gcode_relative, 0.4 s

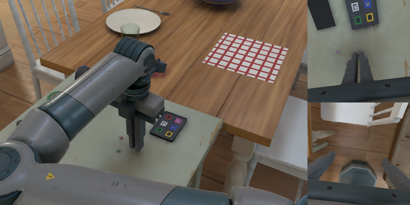R 673 80 199, 0 0 -100, 0 -100 0, 128. L 305 649 27, 1 0 -100, -8 -100 0, 7. Camera -208 339 666, 68 35 -64, 47 -88 2

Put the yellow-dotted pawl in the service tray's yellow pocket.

T2 G91 G1 X60.3 Y-33.0 Z4.1 A0.0 B0.1 C2.5 S0.0
